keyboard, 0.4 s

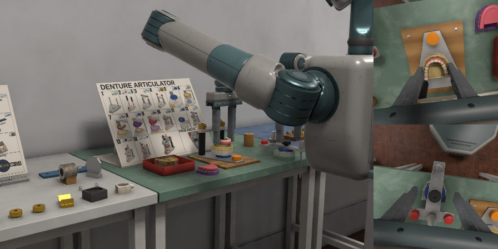R 358 321 1591, 0 100 0, -79 0 -61, 82. L 131 325 1575, 1 100 0, -78 0 -62, 55. Base. Camera 1220, 0 17 99, 100 -1 0

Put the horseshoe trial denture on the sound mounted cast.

L> a2 f5 x10
